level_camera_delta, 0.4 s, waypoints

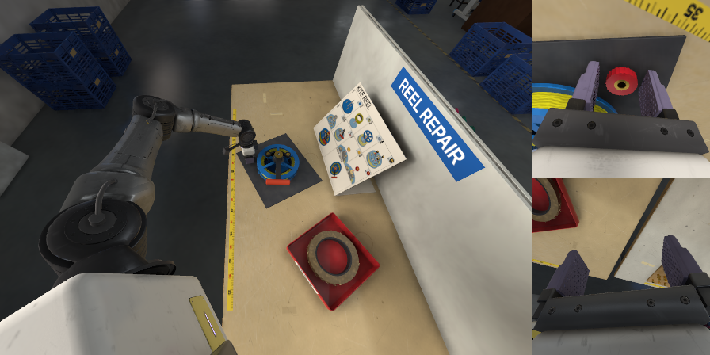R 398 379 -190, 0 100 0, 61 0 -79, 94. L -88 720 531, 0 100 0, -25 0 97, 52. Head 52 60. Camera 740, 0 87 49, 100 0 0

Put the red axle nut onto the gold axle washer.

R500500500 L500500500500500500460 E499500
